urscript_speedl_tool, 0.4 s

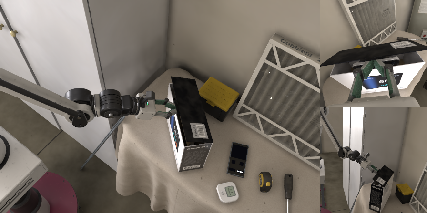R 88 1046 615, 91 39 16, 17 0 -98, 0. Camera 2233, 2 86 51, 100 -3 0

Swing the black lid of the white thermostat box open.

speedl(in_tool([0.130, 0.000, 0.074, -0.01, -0.43, -0.01]), a=5)
rq_move(255)
